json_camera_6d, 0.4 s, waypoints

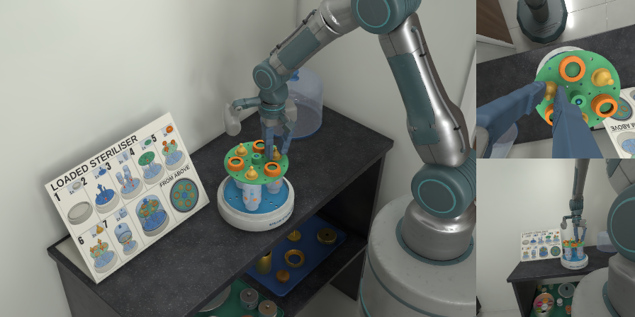R 87 -16 1702, 2 76 65, -96 20 -21, 18. Base. Camera 2101, -1 -76 -65
{"arm": {"position": [0.087, -0.016, 1.702], "rotation": [0.292, 0.618, -0.730, -0.956, 0.201, -0.213], "gripper": 0.018}, "base": [0.000, 0.000, 0.000]}

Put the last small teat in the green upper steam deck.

{"arm": {"position": [0.088, -0.013, 1.704], "rotation": [0.295, 0.620, -0.727, -0.955, 0.202, -0.216], "gripper": 0.014}, "base": [0.000, 0.000, 0.000]}
